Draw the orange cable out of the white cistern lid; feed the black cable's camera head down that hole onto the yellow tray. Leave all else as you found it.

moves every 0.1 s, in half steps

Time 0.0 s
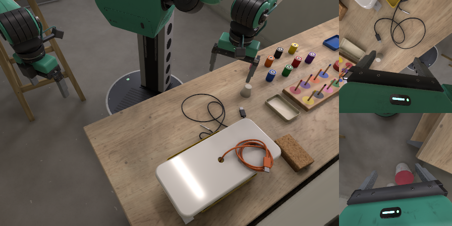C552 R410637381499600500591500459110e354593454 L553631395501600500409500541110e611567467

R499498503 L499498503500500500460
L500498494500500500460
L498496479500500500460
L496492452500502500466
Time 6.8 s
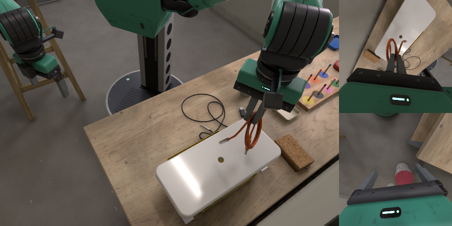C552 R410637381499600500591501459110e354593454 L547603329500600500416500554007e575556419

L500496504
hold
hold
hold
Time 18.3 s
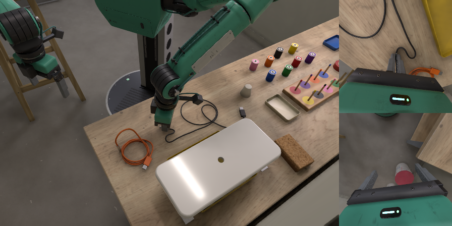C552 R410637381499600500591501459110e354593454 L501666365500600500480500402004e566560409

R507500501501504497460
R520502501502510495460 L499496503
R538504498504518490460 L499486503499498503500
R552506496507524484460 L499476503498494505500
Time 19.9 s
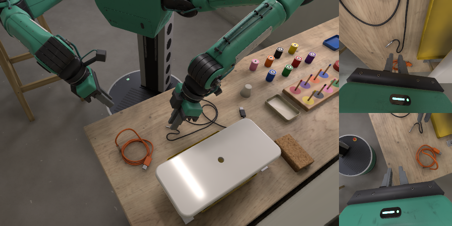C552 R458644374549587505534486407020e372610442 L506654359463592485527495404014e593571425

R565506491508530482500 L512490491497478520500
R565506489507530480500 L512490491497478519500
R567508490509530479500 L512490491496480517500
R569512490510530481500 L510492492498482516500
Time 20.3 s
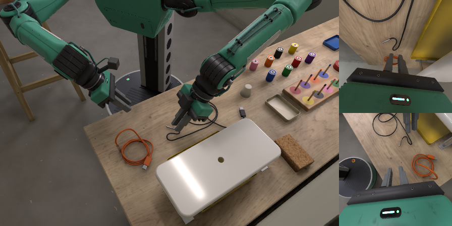C552 R473647371562579498510489401020e377616441 L509652357453585476543498410014e601578430

R570514487510530481500 L507494495498486512500
R574518485507530480500e535524490 L504496499499492507500
R569520485508528482500 L501496502
R564522487507524484500
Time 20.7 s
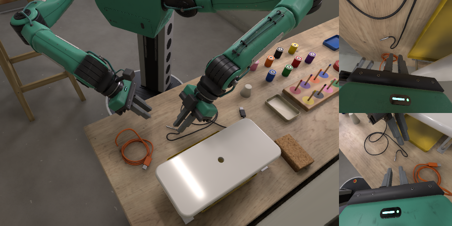C552 R489651368571570489487497401020e384621439 L510652355450582472549500413014e603581432

R548516491504518488500
R531508496501510493500
R513502499501504497500
R503500501
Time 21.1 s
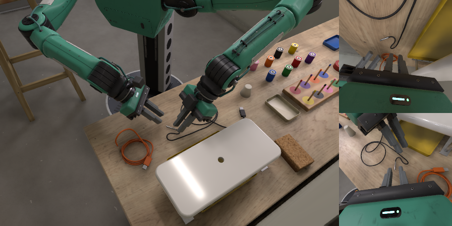C552 R497654366573566484479500402020e388623438 L510652356450582472549500413014e603581432

hold
hold
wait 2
R498496505
hold
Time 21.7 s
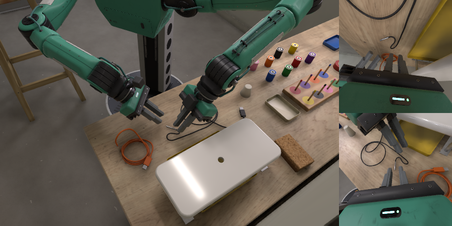C552 R497653366573566484478500402020e388623438 L510652355450582472549500413014e603581432

hold
hold
R503502503500504500497
R510506503500508500500
R519514503501512502500
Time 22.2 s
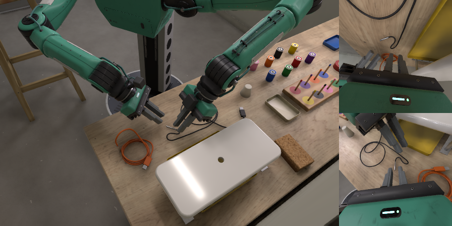C552 R498654366573566482475500403017e388623438 L510652355450582472549500413014e603581432

R527522502500518504500
R530528499500518504500
R528530500501516502500
R519528499501510502500
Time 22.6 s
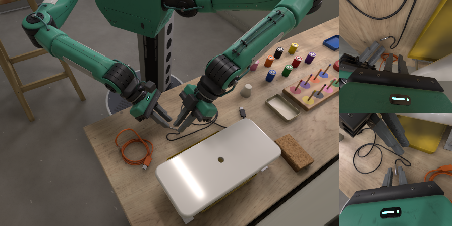C552 R504661365568568473464500407017e393621437 L510652356450582472549500413014e603581432

R511522500
R506516500500502500500
R503508501
R503506501
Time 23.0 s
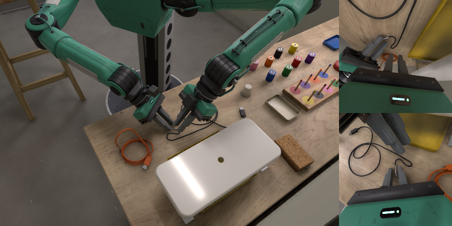C552 R506664365568568472461500408016e394622437 L510652356450582472549500413014e603581432

hold
hold
R503502501
R503500501500500500484
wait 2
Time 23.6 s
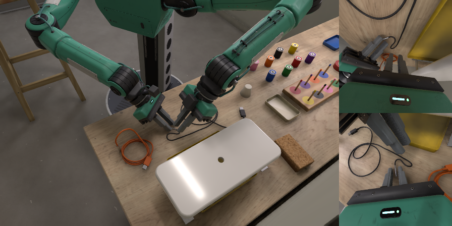C552 R506664365567568472461500408017e395622437 L510652356450582472549500413014e603581432

hold
hold
hold
R498498505
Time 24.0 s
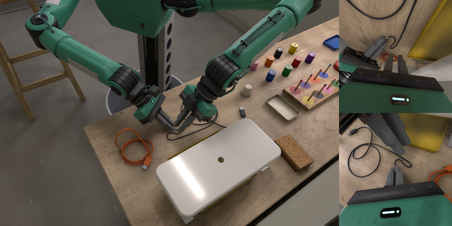C552 R506664365567568471461500408004e395622437 L510652356450582472549500413014e603581432

R490498508
R481498512
R466498518
R456498524
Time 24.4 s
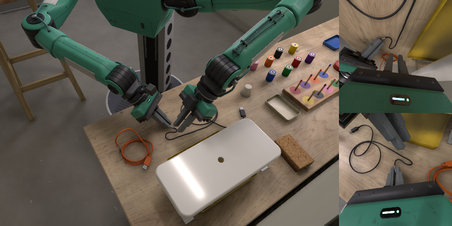C552 R502664367568568472461500408004e390622438 L510652356450582472549500413014e603581432

R450496526
R453496528
R465496520
R477498513
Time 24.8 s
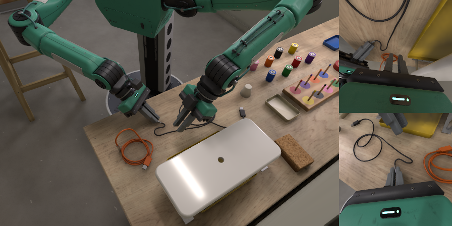C552 R493664372568568472461500408004e379621440 L510652356450582472549500413014e603581432

R490498508
hold
hold
hold
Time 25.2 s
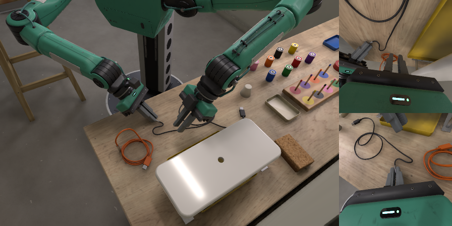C552 R492664372567568472461500408004e378621441 L510652355450582472549500413014e603581432

L493500503500502500500
L483504505500506500500
L467508509500512500500
L453512512500518500500
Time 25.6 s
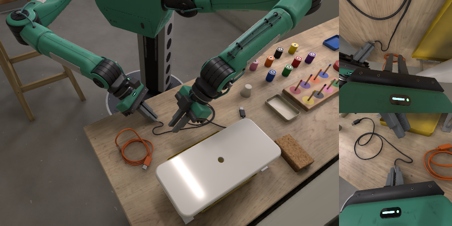C552 R492664372567568472461500408004e378621441 L505654356448582476543500410014e601580429

R497498503 L445518513500520500500
L447524513500520500500
L461528511498516501500
L480530508498508501500
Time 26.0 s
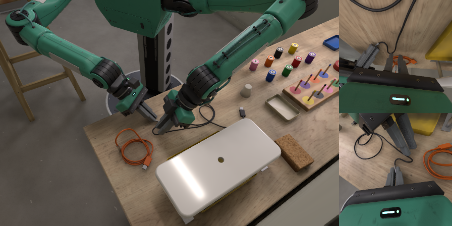C552 R491664372568568472461500408004e378621441 L495660358446582483530500405014e594579421

L493528505
L497524503
L499516503
L501510502500502500500
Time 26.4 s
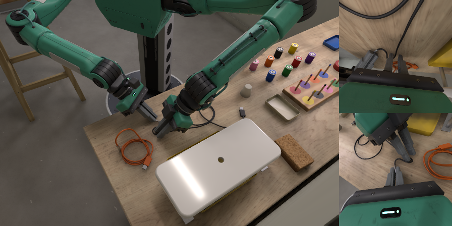C552 R491664372568568472461500408004e378621441 L495665358445582483530500405014e592579419

hold
L501500502500500500500
R500498500
hold
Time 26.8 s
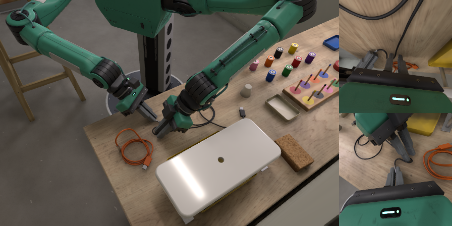C552 R491663372568568472461500408004e378621441 L495665358445582483529500404014e592580419

hold
L499500503
L499498503500500500486
hold
hold
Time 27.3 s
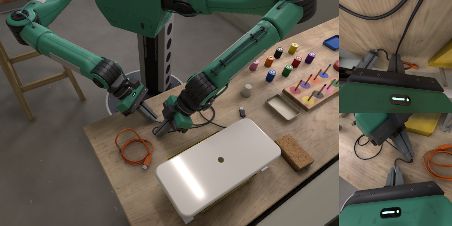C552 R492664372568568472461500408004e378621441 L495665358445582483529500404002e593580419

hold
hold
R494498502 L500498504500504500500
R488498503500498500500 L502498506500508500500
R480498499 L505496507500516500500
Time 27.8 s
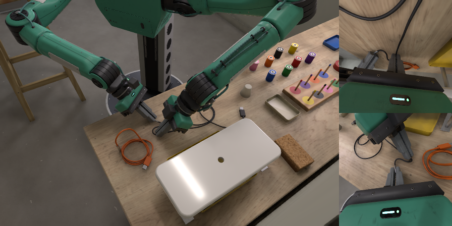C552 R491664372568568472462500407004e377621441 L495665359444582485527500404002e593582419

R471496497500496500500 L506496509500522500500
R464496497500496500500 L504496509500528500500
R462496496500496500500 L504496511500530500500
R462496496500494500500 L507496512500532500500
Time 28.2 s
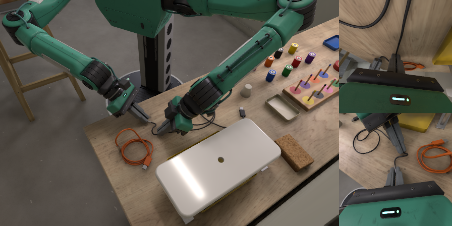C552 R484663371568568474465500406004e373623443 L496665360443582496507501400002e595587419

R462496498500494500500 L508496510497532499500
R468498500 L506496510499532498500
R470498501500498500500 L507496512500532500500
R477498503 L506496510500528500500
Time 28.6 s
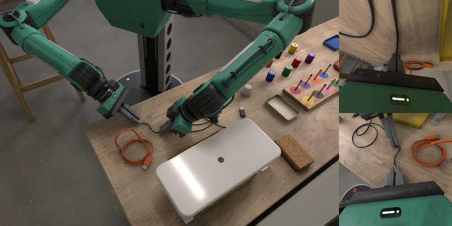C552 R476663370569568477468500405004e368625445 L498664362444582510483500402002e594589417

R483498505 L506496510500524500500
R490498506 L505496507500520500500
R493496505 L502498506500512500500
hold
